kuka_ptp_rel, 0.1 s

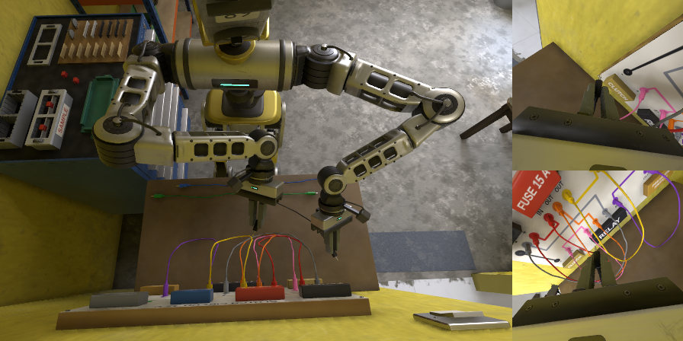R joints 110 -1 -104 108 -120 89 -39, 441 64 291, 74 -4 -67, -34 -89 -32, 12. L joints 104 63 -124 126 -149 64 -59, 494 278 207, 73 13 -67, 45 -83 33, 12. Torso joints 450. Base. Camera 552 64 952, -36 -1 -93, -2 100 0

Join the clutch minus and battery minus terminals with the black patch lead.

R: PTP_REL {A1 -0.94, A2 -1.45, A3 1.72, A4 -3.54, A5 -1.42, A6 -2.05, A7 -3.67}
R: GRIP(0.2)
L: PTP_REL {A1 0.13, A2 0.97, A3 -0.06, A4 -1.09, A5 0.14, A6 -4.90, A7 -2.44}
L: GRIP(0.5)
SET_torso({t1 -1.3})
